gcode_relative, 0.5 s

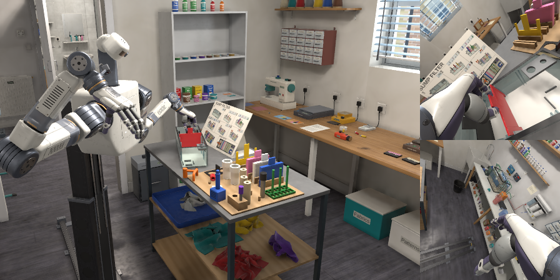R 320 -420 526, 0 0 -100, 100 0 0, 96, tips 15 -12 123, 21 106 124, 4 106 125, -13 107 122, -28 104 102. L 154 728 173, 3 1 -100, -92 -40 -3, 16, tips 16 -25 124, 16 -67 126, 7 -45 62, -10 -43 56, -22 -42 51. Base. Camera 852 -1395 869, -25 91 -33, 97 26 -1

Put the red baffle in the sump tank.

T2 G91 G1 X-0.1 Y0.3 Z-19.9 A0.0 B0.0 C0.0 S0.9
